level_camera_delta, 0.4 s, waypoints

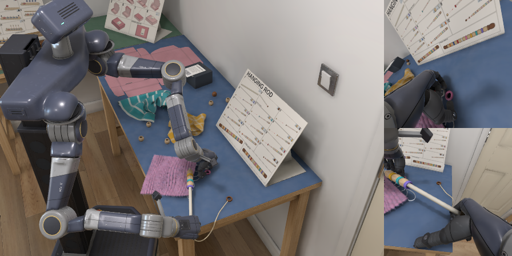R -39 1176 891, -1 90 43, 98 -7 16, 36, tips 60 -13 115, 21 42 62, 5 33 87, -10 37 59, -15 24 69. L 36 1169 1156, 0 100 0, -59 0 -81, 19, tips 17 -23 106, 17 -71 107, 7 -43 74, -10 -40 66, -21 -39 59. Base. Camera 1953, -1 63 78, 100 2 0

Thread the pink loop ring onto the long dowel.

R500499500499500499499t500500501i500500500m500500501r499503498l502500499 L500508501500500500501t500500500i500500501m500500499r500500499l500500499 B500500500
